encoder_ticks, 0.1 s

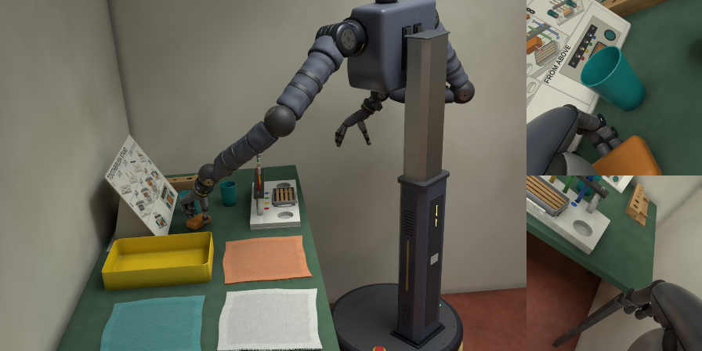R joints -21 29 -40 132 4 -60 4, 249 -59 141, 0 0 -100, 71 70 0, 96, tips 15 -12 123, 21 106 124, 4 106 125, -13 107 122, -28 104 102. L joints -11 56 -11 57 -79 22 134, 373 621 28, 0 0 -100, -99 -12 0, 45, tips 15 -16 124, 23 -76 125, 6 -76 125, -9 -41 58, -21 -41 52. Torso joints 898. Base. Camera -1152 1571 906, 71 -59 -38, -66 -75 -7
1809,2381,1591,3549,2094,1364,2098,96,15,-12,123,21,106,124,4,106,125,-13,107,122,-28,104,102,1923,2684,1928,2699,1155,2301,3575,45,15,-16,124,23,-76,125,6,-76,125,-9,-41,58,-21,-41,52,898,0,0,2048

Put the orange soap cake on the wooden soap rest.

1809,2381,1591,3549,2095,1365,2098,96,15,-12,123,21,106,124,4,106,125,-13,107,122,-28,104,102,1901,2708,1923,2731,1151,2290,3612,31,16,-29,122,23,-69,124,6,-70,124,-10,-42,57,-21,-41,52,898,0,0,2048
